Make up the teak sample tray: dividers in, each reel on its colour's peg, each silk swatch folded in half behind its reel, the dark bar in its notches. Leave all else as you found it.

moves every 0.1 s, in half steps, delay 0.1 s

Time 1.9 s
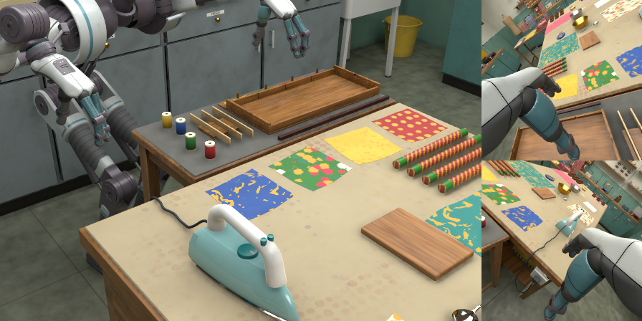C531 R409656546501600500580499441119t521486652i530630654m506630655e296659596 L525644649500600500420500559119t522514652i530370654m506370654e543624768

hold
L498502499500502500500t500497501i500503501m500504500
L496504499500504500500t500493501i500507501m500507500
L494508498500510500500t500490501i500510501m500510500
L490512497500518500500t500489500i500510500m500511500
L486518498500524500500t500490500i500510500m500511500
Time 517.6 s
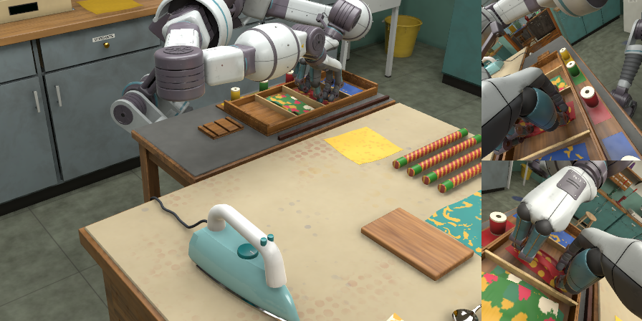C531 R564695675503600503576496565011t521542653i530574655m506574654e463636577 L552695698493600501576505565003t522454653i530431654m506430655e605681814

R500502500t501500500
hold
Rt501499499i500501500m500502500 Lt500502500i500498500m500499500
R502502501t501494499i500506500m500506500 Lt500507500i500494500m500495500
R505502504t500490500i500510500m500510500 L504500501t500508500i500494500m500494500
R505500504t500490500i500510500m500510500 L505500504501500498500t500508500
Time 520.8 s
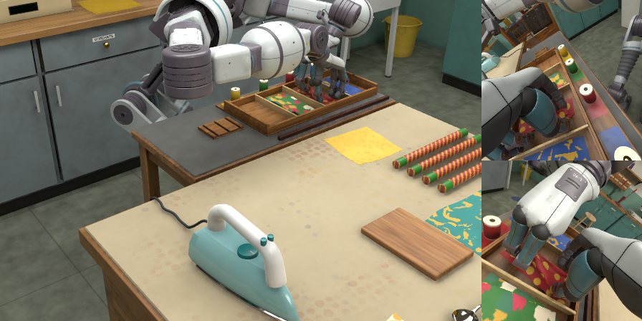C531 R567694678504600503576495565041t521527653i530588654m506589654e466635577 L554694700499600506576497565025t521465653i530420654m506419655e606677812

R500490500506500494500 L496488499510500488500
R501490498509500490500 L498488499512500487500
R500490500512500487500 L500488500514502483500
R502492501513500485500 L501492498517502480500
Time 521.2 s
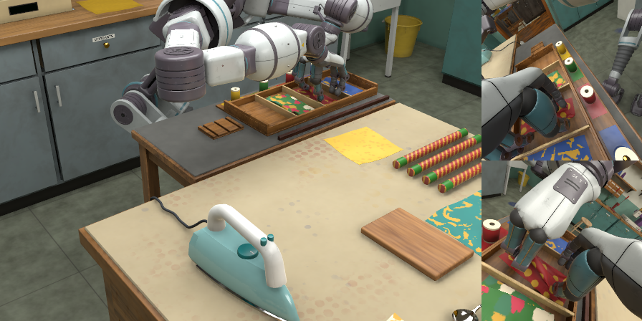C531 R567692678510599509575486565040t521528653i530588654m506589654e461637577 L554691700509599515576484564025t521465653i530420654m506419655e608669806

R502494501513500485500 L501494498517502478500
R503496503514500483500 L502494501517502478500
R503498503516500484500 L502498501517502480500
R503502503515500486500 L502502501516500482500
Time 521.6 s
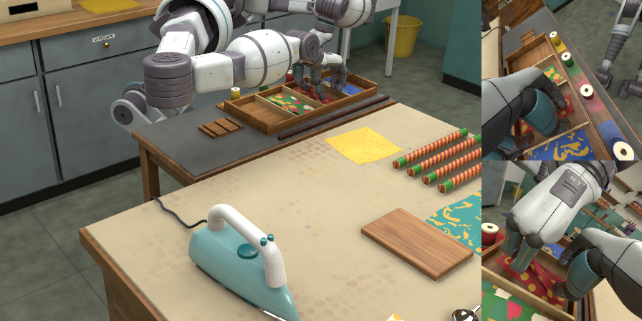C531 R569691679521596518573472563040t521528653i530588654m506589654e454641577 L555690701523594526572465560025t521465653i530420654m506419655e610660797

R504504501511500487500 L501506503513500485500
R503508503507500490500 L501506503510502488500
R501508503506500494500 L502506501506502494500e500482487
R500508500506500495500 L502506501504500495500
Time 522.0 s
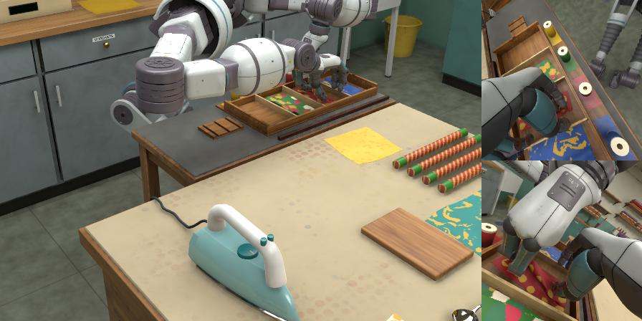C531 R569692680528593524571463561040t521528653i530588654m506589654e450643577 L556691701531589533570455556025t521465653i530420654m506419655e610655792

R501506498 L500506500
R500506500 L498506499501500498500
L500504500
R500502500
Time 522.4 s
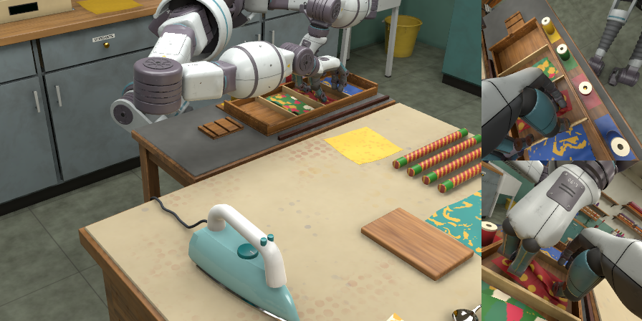C531 R569693679529592525570461560040t521528653i530588654m506589654e449643577 L556692701532588534569453556025t521465653i530420654m506419655e610654791

R500502500501500498500 L500502500
hold
hold
hold
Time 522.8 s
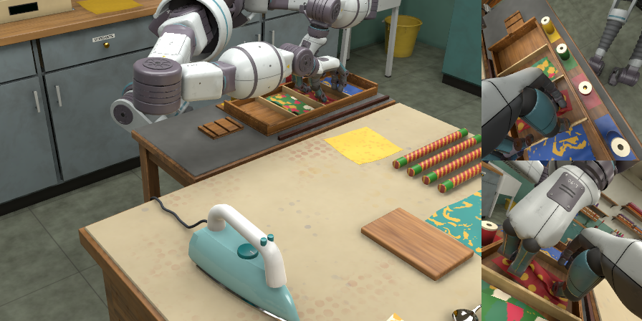C531 R569693679530592525570461560040t521528653i530588654m506589654e449644577 L556693701532588534569453556025t521465653i530420654m506419655e610655791

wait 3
R502502501t501499501
R503502503
R505502504
R507502504
R508502507
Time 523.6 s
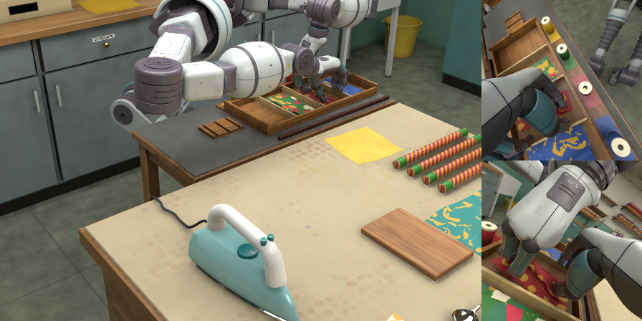C531 R570693680530592525570461560041t522527654i530588654m506589654e450643577 L556693701532588534569453556025t521465653i530420654m506419655e610655791

R508504507
R509504505
R509504505
R509504505t500500499
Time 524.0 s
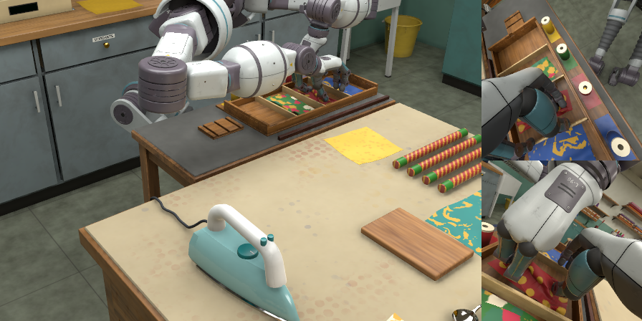C531 R571693681530592525570461560041t522527654i530588654m506589654e453642577 L556693701532588534569453556025t521465653i530420654m506419655e610655791

R508504507t499500499
R508504507
R508502507t499500500e512506502
R507502504
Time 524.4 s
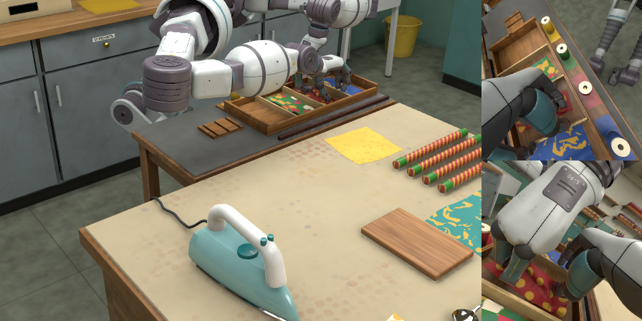C531 R573693682530592525570461560040t521528653i530588654m506589654e456642577 L556693701532588534569453556025t521465653i530420654m506419655e610655791

R507502504
R507502504
R505502504
hold
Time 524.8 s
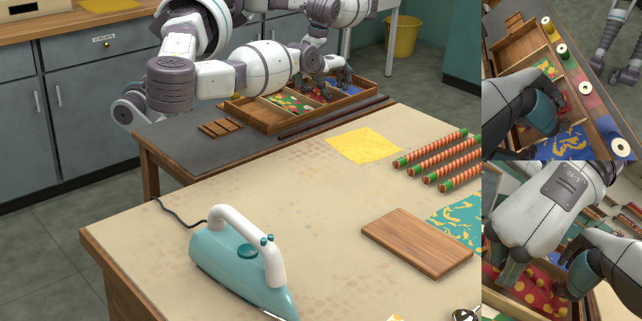C531 R574693683529592525570461560040t521528653i530588654m506589654e457642577 L556693701532588534569453556025t521465653i530420654m506419655e610655791

Rt500500501
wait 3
R503504503t500499500 L502500501
R507504504
R507504504 L504500501
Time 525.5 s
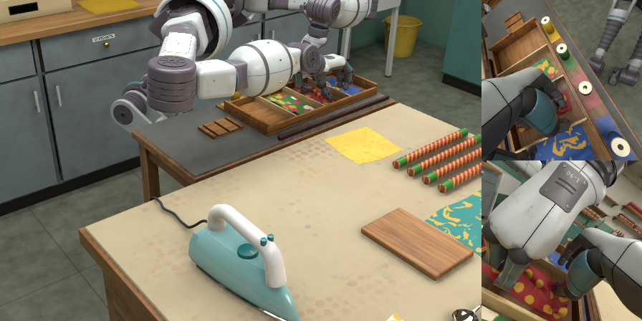C531 R574693683529592525570461560041t521527654i530588654m506589654e458642577 L556693701532588534569453556025t521465653i530420654m506419655e610655791

R507504504
hold
hold
R502504501
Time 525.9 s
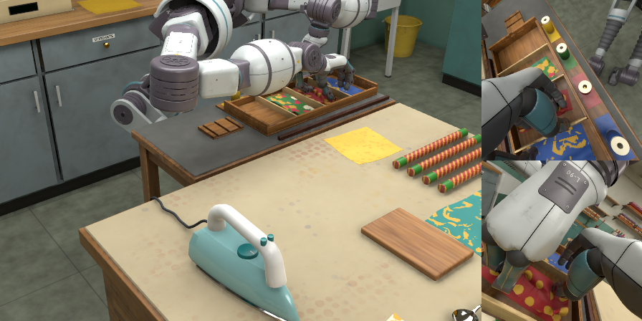C531 R575693684529592525570461560041t521527654i530588654m506589654e459642577 L556693701532588534569453556025t521465653i530420654m506419655e610655792

hold
Rt501501499
L501500503
R502500501 L501498503
R502496501500500500500t500501500 L502496501499500502500
R501492503 L502492501
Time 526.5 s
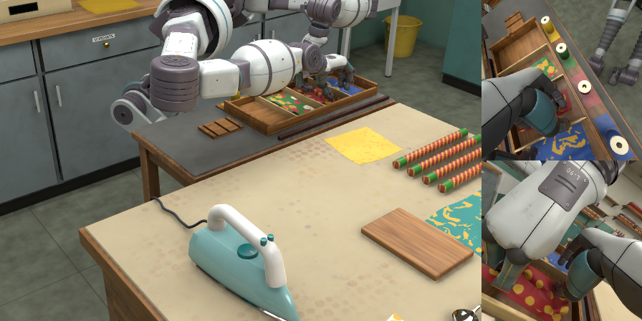C531 R575693684529592525570461560040t522528653i530588654m506589654e459642577 L557692702532589534569454556025t521465653i530420654m506419655e610655792

R501488503499500502500t500500501 L502490501497500503500
R502486501496500505500 L501486503494500506500
R500482500494500506500 L503482503493500510500
R500480500491500510500 L505478504490498512500
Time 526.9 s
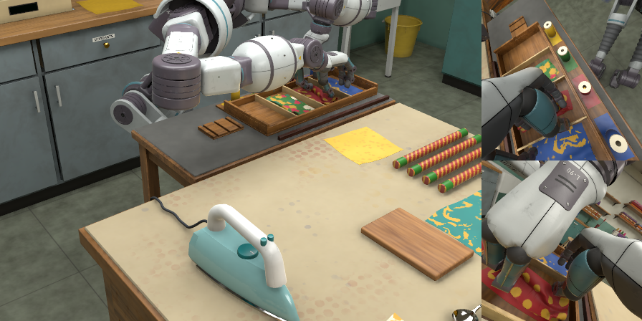C531 R575690684527594523571465561040t522528654i530588654m506589654e461640577 L557689702528591530571459557025t521465653i530420654m506419655e610656795

R498476499490500512500 L505476504488498513500
R497474497489500513500 L503474505486500517500
R495470494487502515500 L503470505486500519500
R494468494484502516500 L503468503485500521500
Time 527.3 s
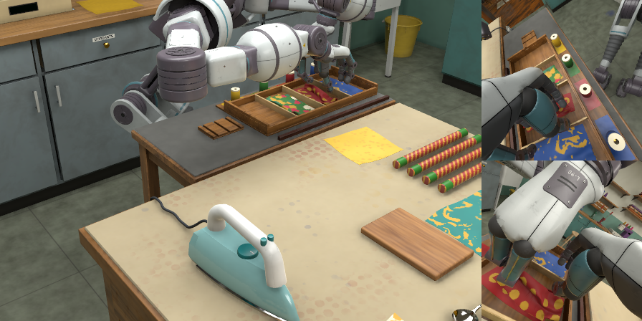C531 R574685683518597516574476563040t522528654i530588654m506589654e465635577 L557684702518596522574472561025t521465653i530420654m506419655e610659802

R490466491484504518500 L501468503483502520500
R490466486483504520500 L497468503483504522500
R490468484486504519500e525470508 L496468501483504520500
R492472487486504517500e524476505 L497472501486502519500
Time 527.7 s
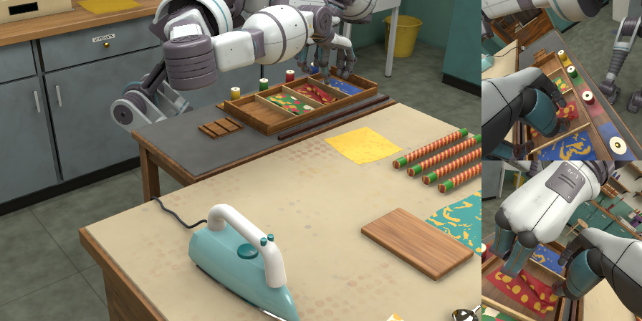C531 R572678680506600505578492563040t522528654i530588654m506589654e470628579 L556677702504599509578491562025t521465653i530420654m506419655e609665808

R495480490490504512500 L498480499491502514500
R498488493494502506500 L498490499495502509500
R499494497497502503500 L498496499
L498500499499500502500
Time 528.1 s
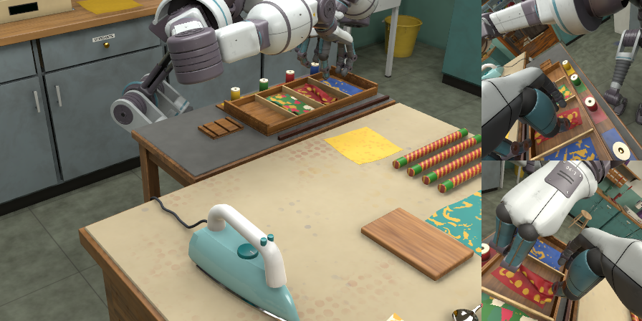C531 R571675679500600500579500561040t522528654i530588654m506589654e472625579 L555674702497600504579500561025t521465653i530420654m506419655e608668810

R500500500
L500500500
R501500498t500498500i500501500m500501500 Lt500502500i500498500m500498500
R502500492t500495500i500505500m500505500 L502500492t500505500i500494500m500495500
R507500483 L505500483t500509500i500491500m500492500
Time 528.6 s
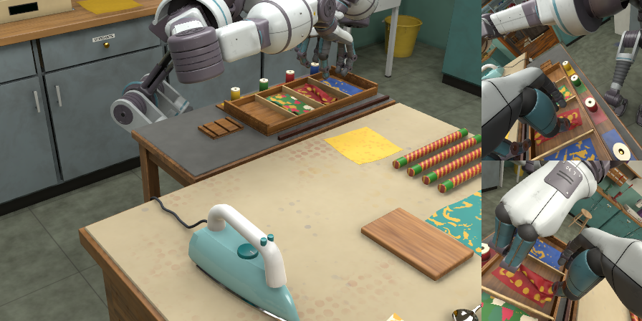C531 R571675678500600500579500561042t522527654i530589654m506589654e472625579 L555674702497600504579500561027t521465653i530419654m506418655e608668809

R513500464m500503500 L513500464498502499500t500511500i500490500m500490500e505492472
R518500449500502500500 L521500448i500493500
R523500434502504501500 L525500434498502499500
R527498427 L527500427498502499500
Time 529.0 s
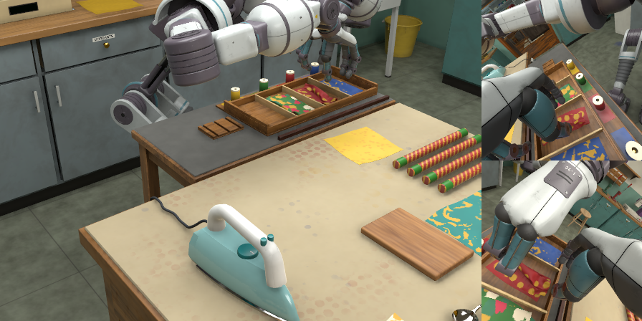C531 R574675670500600500580500560050t522523654i530593655m506593654e468628579 L558674694497600504580501560048t521476653i530408654m506408655e609667801

R528500423500502500500 L528500423497504497500
R528500423501504498500 L530500424
R528500423 L528502425496504499500e496488438
R528500423500504500500e488512498 L528502425
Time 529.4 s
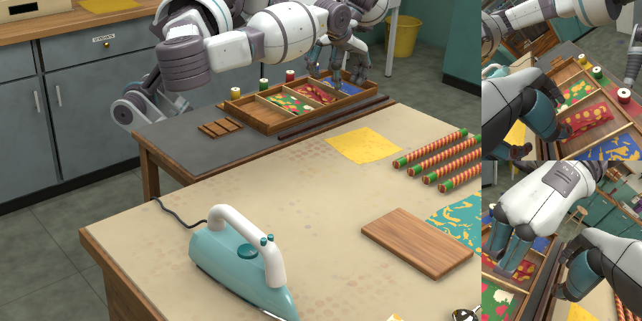C531 R580675655501600501581499558050t522523654i530593655m506593654e463631578 L564674678497600503581501558049t521477653i530407654m506407655e609666787

R525502426e490516497 L527504427497502497500
R523504427498504499500 L525508428499502497500
R520506429499504497500 L520506429497504497500
R518510430 L517510432
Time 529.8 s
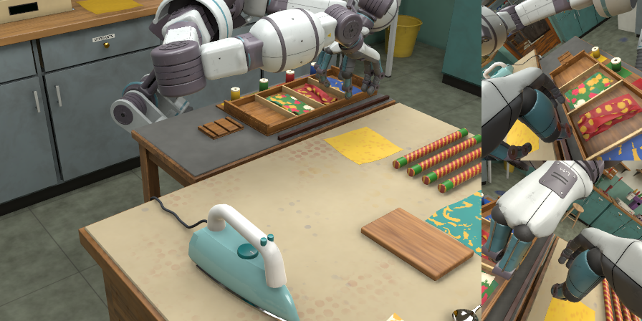C531 R585675639500600501583499556050t522523654i530593655m506593654e461633577 L570675663497600502583501556049t521477653i530407654m506407655e607664774

R515512431500504500500 L517512432498504499500
R515514433 L518514435498504499500
R515514433498504499500 L517516434e486490445
R515514433498504499500 L517514434499502497500
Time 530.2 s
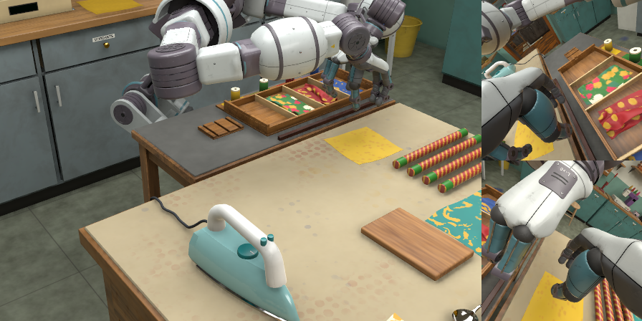C531 R588678625501600501584499555050t522523654i530593655m506593654e459635577 L573678649497600501584502554049t521477653i530407654m506407655e604663762

R513514433500504500500 L515514433499504497500
R513514433500504500500 L514514435e483474448
R515516433 L513516437497502497500e488450458
R515516440498504499500 L516514442497502497500e489438463
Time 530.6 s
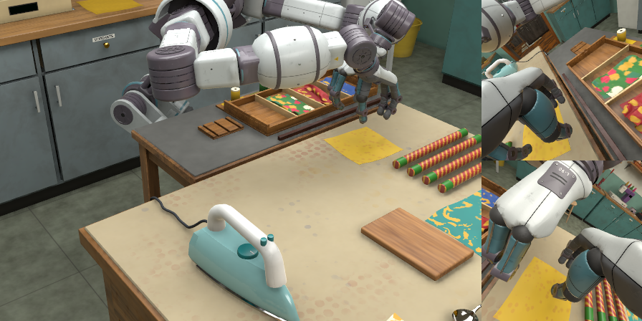C531 R590681611501600501585499552050t522523654i530593655m506593654e459636577 L576681635498600501585501552049t521477653i530407654m506407655e600657750

R511518451 L513518452e489446467
R508520461 L510522461498502499500e489464469
R505528472 L506528473e493472483
R505530485500502500500 L505528485e497478495
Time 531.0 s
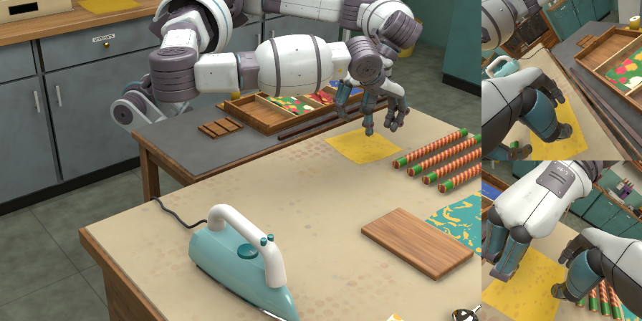C531 R592685601501600501586499551050t522523654i530593655m506593654e460637577 L579685626499600500586501551050t521477653i530407654m506407655e598649744

R502530494 L502528494e501484503
R500526500 L500526500e503490505
R500520500 L499520502e503490503
R500512500 L500512500e502490501
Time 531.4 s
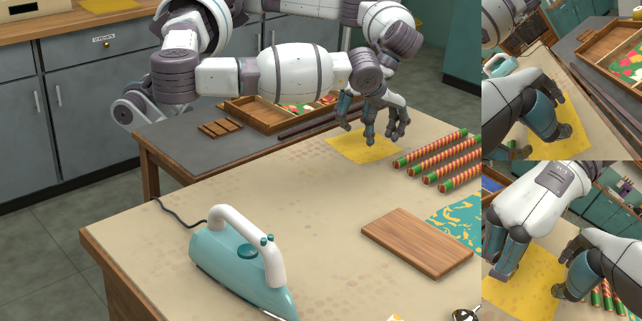C531 R593691600500600501586499550050t522523654i530593655m506593654e460638577 L579691625499600500586501551050t521477653i530407654m506407655e598646745

L500506500e501492503
hold
hold
hold
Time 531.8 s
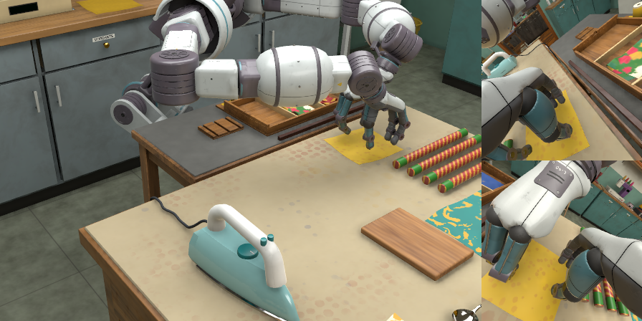C531 R593692599500600501586499550050t522523654i530593655m506593654e460638577 L579692625499600500586501551050t521477653i530407654m506407655e598645745

R500502500 L500502500
R500506500 L500504500
R500510500 L500508500
R500512500 L500512500
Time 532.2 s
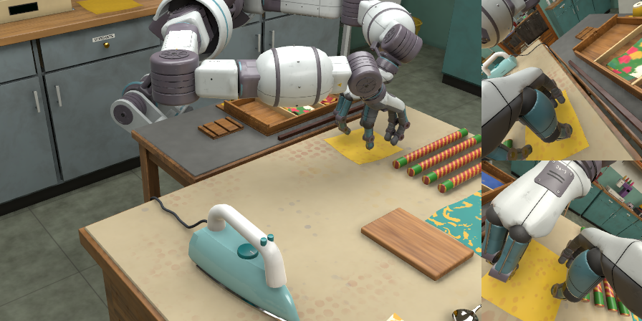C531 R593693599500600501586499550050t522523654i530593655m506593654e460638577 L579692625499600499586501551050t521477653i530407654m506407655e598646745

R500514500 L500516500
R500516500 L500518500
R500518500 L500516500
R500516500 L500514500
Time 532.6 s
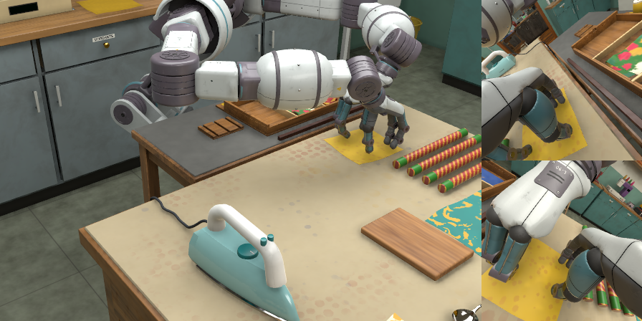C531 R593696599501600501586499550050t522523654i530593655m506593654e460639577 L579696624499600499586501551050t521477653i530407654m506407655e598648745

R500510500 L500510500
R500506500 L500508500
hold
hold
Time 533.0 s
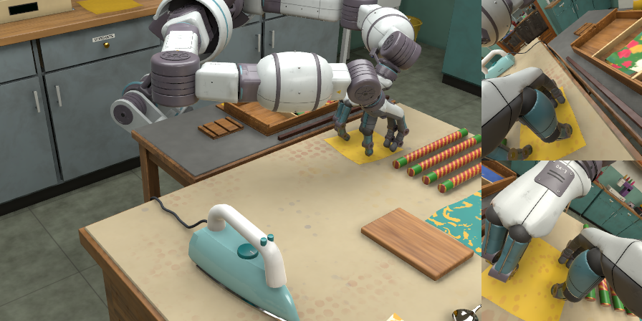C531 R593698599501600501586499550050t521523654i530593655m506593654e460639577 L579697625499600500586501551050t521477653i530407654m506407655e598648745

hold
R500502500
Rt500505500i500497500m500497500 L502504501t500496500i500503500m500504500
R504502501t500507500i500495500m500495500 L504504501t500494500i500504500m500505500
R505502504 L507504504i500504500m500505500
R507502504t500505500i500495500m500495500 L507504504i500504500m500505500
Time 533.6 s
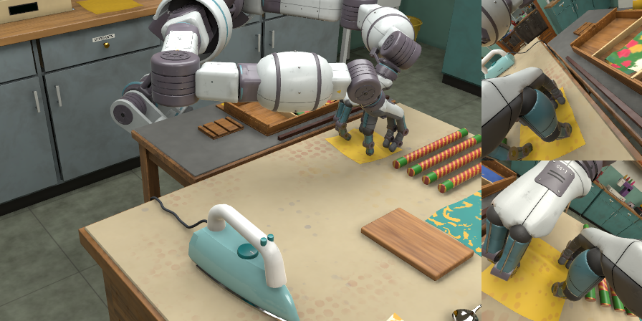C531 R593698600500600501586499550040t521528654i530589655m506589654e461639577 L580697625500600500586501551042t521473653i530411654m506412655e598648745

R507502504i500495500m500495500 L508504502t501496500i500504500m500504500
R508502502t500508498i500495499m500498499 L506504502t501497500i500504500
Rt501518496i500490498m500495499 L506504502t500501500i500499500
R502502501t501520495i500489497m500495498 Lt501493499i500505499m500504499
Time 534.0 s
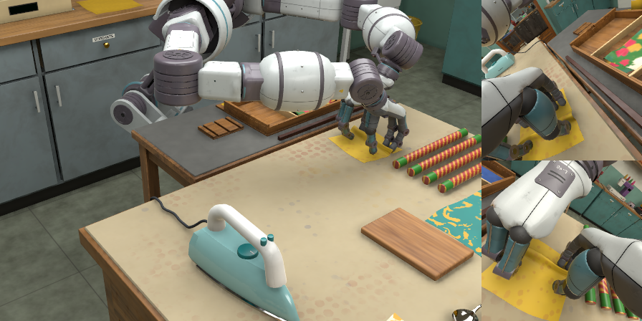C531 R594698601500600501586499550026t522537652i530582654m506584654e462638577 L581697625499600500586501551034t521469653i530415654m506415655e598649746

Rt501511497i500493498m500496499 Lt502485497i500510498m500507498
Rt499487503i500507502m500502501 Lt502481496i500512498m500507498
L500502500t501487497m500505499
Lt498512503i500492502m500494502
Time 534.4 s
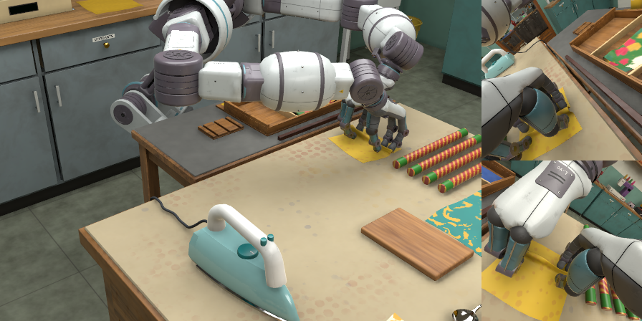C531 R594698601501600501586499550025t522537652i530582654m506583654e462638577 L581697626499600500586501551008t523452649i530426652m506423653e599649746

Rt500494501m500502501 Lt498516504m500493502
Rt500496500
Lt500508501
Rt500498500 Lt500506501
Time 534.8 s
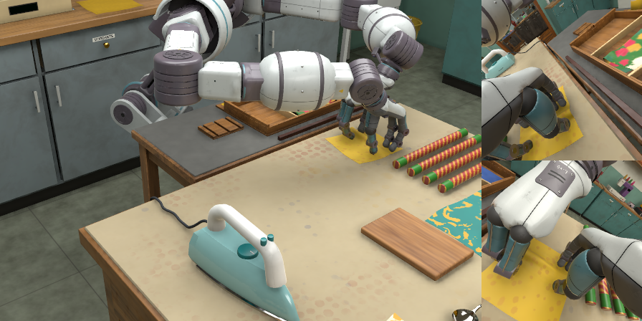C531 R594698601501600501586499550033t521531653i530584655m506584654e462638577 L581697626499600499586501551030t521466653i530416655m506416655e599649746

Rt500501500
Lt500505501
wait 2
R501494498t500498500i500502500m500503500 L500496500t500505501i500498500m500498500
R499486497t500494500i500506500m500507500 L498488499t500509500i500495500m500495500
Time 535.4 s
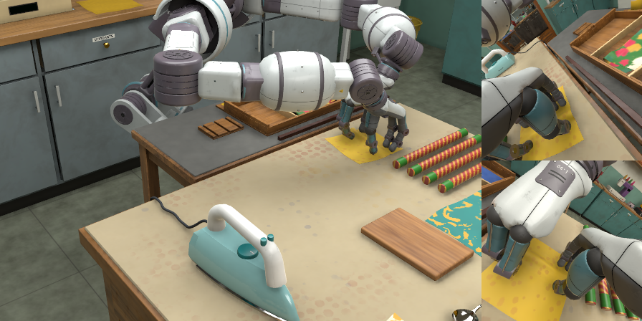C531 R594698601501600501586499550032t521532653i530584655m506584654e462638577 L581697626499600500586501551033t521469653i530416655m506416655e599649746

R493486496t500492500i500507500m500508500 L493488496t500509500i500493500m500493500e498488493
R487492494t500494500m500505500 L488492492t500503500
R484498491 L484498491
R485500489 L484500491t500498500
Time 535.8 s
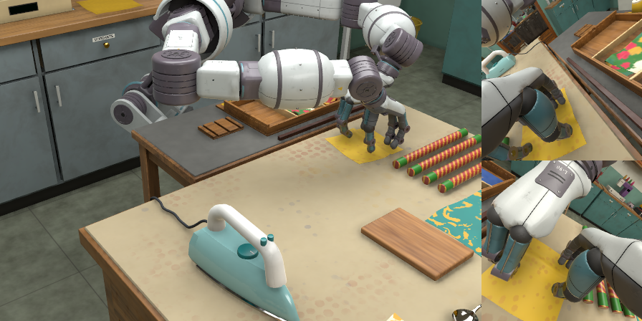C531 R593695600501600501586499550047t521524653i530591655m506592654e459638577 L579695625499600499586501551048t521478654i530409655m506409655e598647745

R488502492 L488504492
R493504496 L493504496
L496504499
R500502500
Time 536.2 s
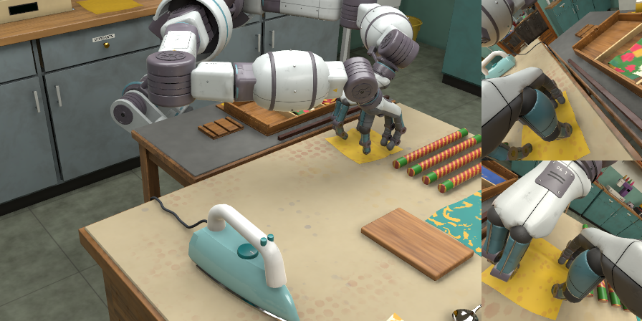C531 R590696598501600501586499550047t521524653i530591655m506592654e458639577 L577695623499600500586501551047t521476654i530408655m506409655e597647744

L500502500
hold
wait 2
R500504500e499508497 L500502500
R500506500 L500506500
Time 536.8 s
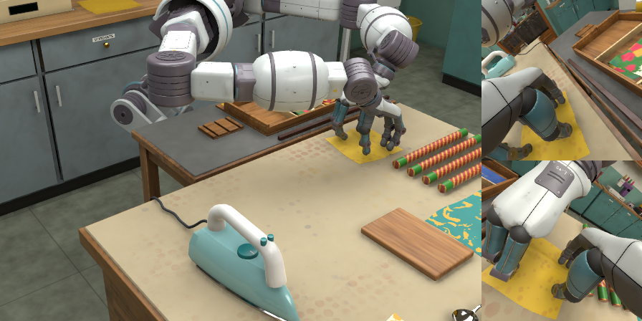C531 R590696598501600501586499550047t521524653i530591655m506592654e458639577 L577696623499600499586501551047t521476654i530408655m506409655e597648744

R500510500 L500510500
R500508500 L500508500
R500506500 L500504500
hold
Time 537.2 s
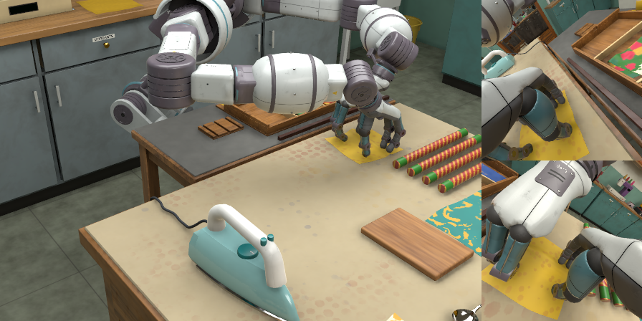C531 R590698598501600501586499550047t521524653i530591655m506592654e458640577 L577697623499600500586501551047t521476654i530408655m506409655e597648744

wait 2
Rt500502500i500498500m500498500 Lt500497500i500502500m500502500
Rt500506500i500495500m500495500 Lt500494500i500505500m500506500
Rt500509500i500491500m500492500 Lt500491500i500509500m500509500
Rt500511500i500490500m500490500 Lt500488500i500510500m500510500
Rt500511500i500489500m500489500 Lt500487500i500511500m500511500
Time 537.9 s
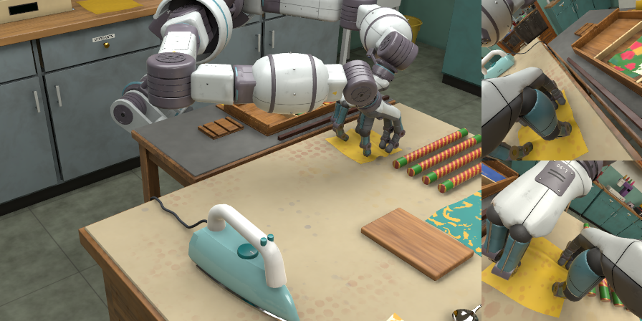C531 R590698598501600501586499550035t521530653i530585655m506586654e458640577 L577697623500600500586501551035t521471654i530415655m506416655e597648744

Rt500509500i500495500m500495500 Lt501494500i500505500m500506500
Rt500503500i500495500m500495500 Lt501495500i500505500m500504500
Ri500499500m499500500 Lt501494498i500504499m500502499
Rt501507498i500493498m500497499 Lt501486496i500509497m500505498
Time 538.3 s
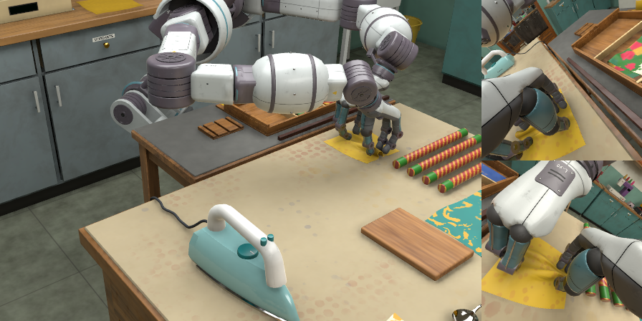C531 R590698598500600501586499550018t521539653i530577655m506577654e458640577 L577697623500600500586501551019t521463654i530423655m506424655e597648744

Rt502516495i500488496m500494498 Lt500498500i500501500m500501500
Rt502519494i499487496m501493498 Li500498501
Rt501512496i499493497 Lm500498501
Rt500506498i500496499 Lt500505501
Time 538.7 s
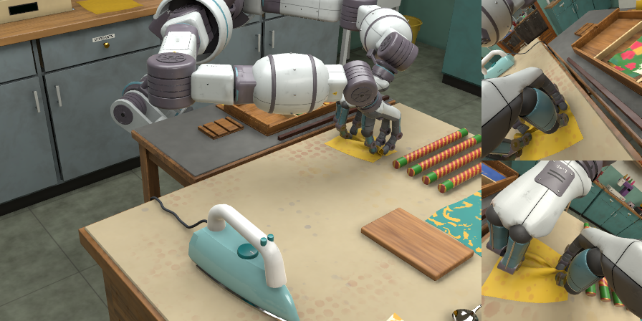C531 R590698598500600501586499550000t522549650i530568652m506571653e458640577 L577697623499600500586501551010t521456653i530426654m506426654e597648744

Rt500503499i500497499 L502504501t500505501
Rt500500501i500498500m500501501 Lt500505501
Rt500498501i500500501 Lt500505501
Rt500497501m499502501
Rt500497501i500501501 Lt500506501
Rt500496502m500501501
Ri500501501
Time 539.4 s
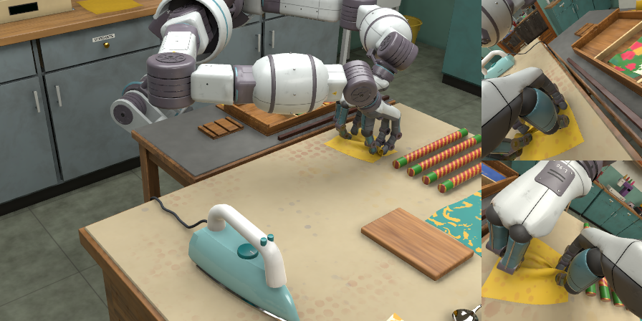C531 R590698598501600501586499550004t522547652i530569654m506572653e458640577 L577697623499600500586501551013t521459653i530425655m506425655e597648744

Rt500498501
Rm500499500
Rt500502500i500498500m500498500 L502502501t500506501i500498500m500498500
Rt501509498i500494498m500496499 L503496499500498500500t500511501i500494500m500494500
Rt502517495i500489496m500494498 L503490497500496500500t500515501i500491500m500491500
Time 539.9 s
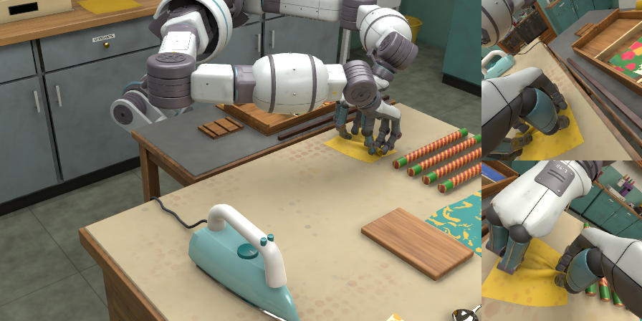C531 R590698598501600501586499550004t522545653i530569655m506571654e458640577 L577697623499600500586501551017t521462653i530424654m506424655e597648744

Rt502521492i500486494m500492497 L498488493500494500500t500513500i500489500m500490500
L495490490500492500500i500489500m500489500
L491496489500490500500t500503499i500492500e500488500
L493498489500488500500t500500499
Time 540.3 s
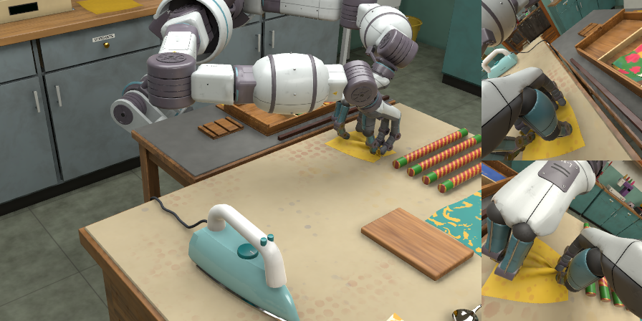C531 R590698598500600501586499550000t521550652i531567654m506564652e458640577 L576695622499600500584501555045t521476654i530411654m506411655e597646743

Ri498486495 L495500490500490500500
Rt503518493 L498502493500492500500
Rm500497499 L499502496500494500500
Rt503519493
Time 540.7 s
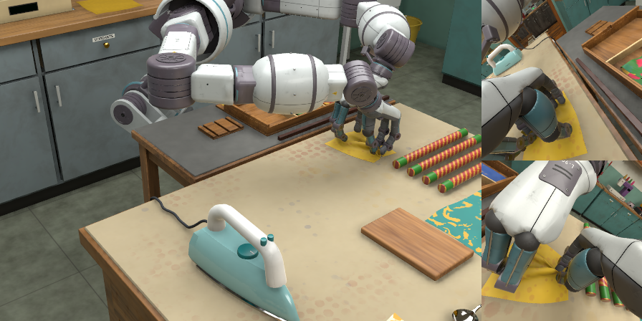C531 R590698598500600501586499550000t521550652i529567654m506564652e458640577 L575695620499600500580500560047t521476653i530408655m506409655e597646744

Ri500486494 L500500500
Ri500485494
Rm501497499
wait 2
Rt503520492
hold
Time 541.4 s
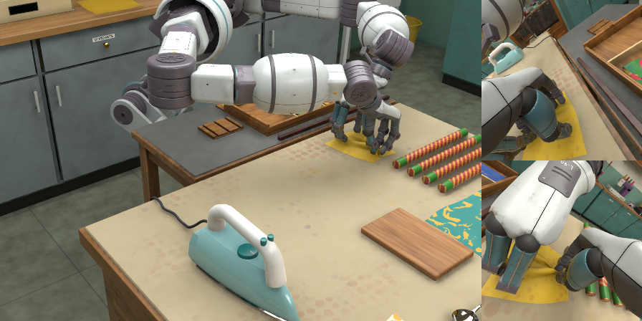C531 R590698598501600501586499550000t521550652i531566654m506564652e458640577 L575695620499600500579501561047t521476653i530408655m506409655e598646744

hold
hold
Rm500496498
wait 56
L500502500
L502506501
L502508501
L502508501
L501508503
